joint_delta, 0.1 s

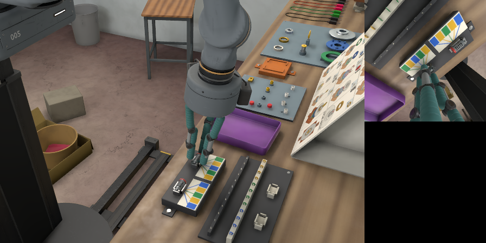R joints -3 -5 56 111 -4 24 0, 518 56 841, -13 -1 -99, 0 -100 1, 20. Torso joints 841. Camera 760 -522 1391, -35 72 -60, 90 43 -1

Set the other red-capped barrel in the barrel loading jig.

R501500494501498506498510
